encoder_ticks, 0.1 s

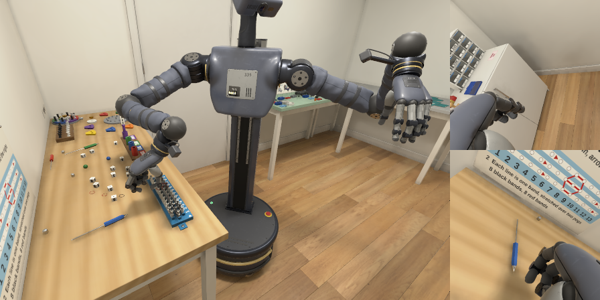R joints 62 35 -75 102 33 -107 111, 554 -206 84, 2 0 -100, 60 -80 1, 12, tips 17 28 106, 18 66 108, 6 44 74, -10 40 66, -22 39 59. L joints -7 71 48 121 79 -99 16, 390 459 320, 0 0 -100, -100 0 0, 96, tips 15 12 123, 21 -106 124, 4 -106 125, -13 -107 122, -28 -104 102. Torso joints 656. Base. Camera 1032 164 530, -86 -21 -47, -25 97 3
2759,2451,1190,3210,2421,827,3308,12,17,28,106,18,66,108,6,44,74,-10,40,66,-22,39,59,1965,2851,2592,3426,2948,925,2233,96,15,12,123,21,-106,124,4,-106,125,-13,-107,122,-28,-104,102,656,0,0,2048

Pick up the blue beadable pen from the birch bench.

2750,2431,1214,3159,2419,791,3370,13,17,28,106,18,66,108,6,44,74,-10,40,66,-21,39,59,1966,2851,2593,3426,2948,925,2233,96,15,12,123,21,-106,124,4,-106,125,-13,-107,122,-28,-104,102,656,0,0,2048
